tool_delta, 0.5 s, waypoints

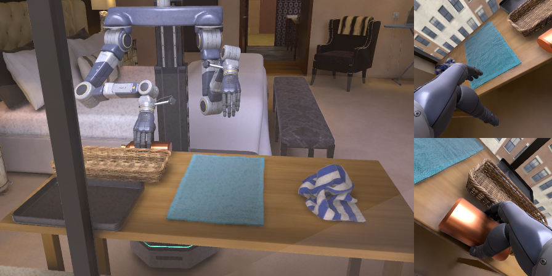R -237 585 1406, 0 100 0, -6 0 -100, 78, tips 16 2 125, 21 95 126, 4 95 125, -13 95 121, -28 95 107. L 75 454 1483, 0 100 0, 6 0 100, 96, tips 15 12 123, 21 -106 124, 4 -106 125, -13 -107 122, -28 -104 102. Base. Camera 617, 0 36 93, 100 1 0

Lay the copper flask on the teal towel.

R500500494500500500484t501524500i499488501m500491500r500495500l500498501 L500500500
